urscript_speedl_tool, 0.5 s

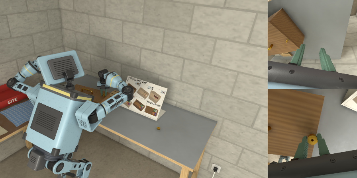R -222 986 1687, -1 100 1, 100 1 1, 25. L -709 917 1865, 43 87 25, -49 0 87, 39. Base. Camera 1137, 3 48 88, 100 -6 0

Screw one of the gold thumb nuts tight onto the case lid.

speedl(in_tool([0.000, 0.000, 0.010, 0.00, 0.00, 0.00]), a=5) # right
rq_move(255) # right
speedl(in_tool([0.000, 0.000, 0.000, 0.00, 0.00, 0.00]), a=5) # left
rq_move(164) # left
set_base([0.000, 0.000, 0.000])
